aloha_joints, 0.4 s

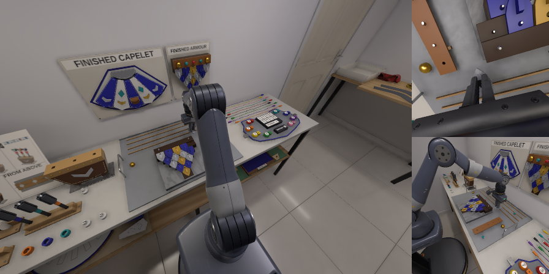R joints 12 50 61 1 69 -12, 611 -116 87, 0 1 -100, 1 100 1, 8. Torso joints 468. Base. Camera 12 114 675, 61 -33 -72, -48 -88 0
[0.212, 0.873, 1.067, 0.009, 1.203, -0.208, 0.07, 0.468, 0.000, 0.000, 0.000]

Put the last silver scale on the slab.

[0.175, 0.649, 1.393, 0.010, 1.106, -0.172, 0.06, 0.468, 0.000, 0.000, 0.000]
